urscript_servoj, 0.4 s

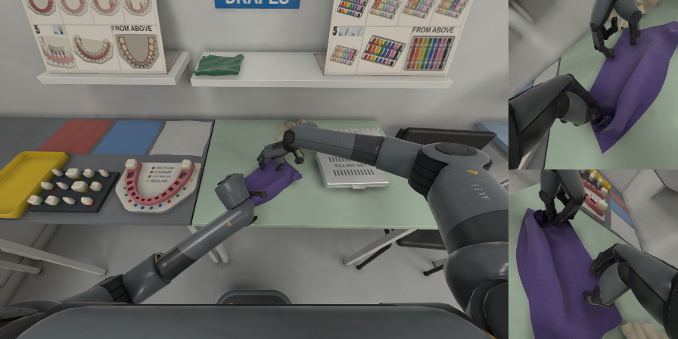R joints 64 44 -80 80 102 -40 -40, 611 -67 811, 0 -1 -100, 25 97 -1, 40, tips 17 18 123, 26 75 125, 6 75 125, -13 40 67. L joints 9 21 -49 109 -12 -80 63, 489 55 803, 0 -1 -100, -99 -12 0, 0, tips 16 -42 124, 24 -51 125, 6 -47 125, -14 -43 56. Torso joints 673. Base. Head 0 52. Camera 125 0 1421, 61 0 -79, 0 -100 0
servoj([1.1126, 0.7660, -1.3887, 1.3912, 1.7886, -0.6902, -0.7053]) # right
rq_move(149) # right
set_thumb([0.017, 0.018, 0.123]) # right
set_index([0.026, 0.075, 0.125]) # right
set_middle([0.006, 0.075, 0.125]) # right
set_ring([-0.013, 0.040, 0.067]) # right
servoj([0.1637, 0.3633, -0.8608, 1.8979, -0.2034, -1.3939, 1.0998]) # left
rq_move(255) # left
set_thumb([0.016, -0.042, 0.124]) # left
set_index([0.024, -0.051, 0.125]) # left
set_middle([0.006, -0.047, 0.125]) # left
set_ring([-0.014, -0.043, 0.056]) # left
set_torso([0.673])
set_base([0.000, 0.000, 0.0000])
set_head([0.0010, 0.9088])

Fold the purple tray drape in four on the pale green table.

servoj([1.1025, 0.7570, -1.3891, 1.3802, 1.7840, -0.6821, -0.7128]) # right
rq_move(148) # right
set_thumb([0.017, 0.018, 0.124]) # right
set_index([0.026, 0.074, 0.125]) # right
set_thumb([0.018, -0.059, 0.117]) # left
set_index([0.023, -0.041, 0.121]) # left
set_middle([0.006, -0.039, 0.121]) # left
set_ring([-0.013, -0.042, 0.057]) # left
set_base([0.000, 0.000, -0.0001])
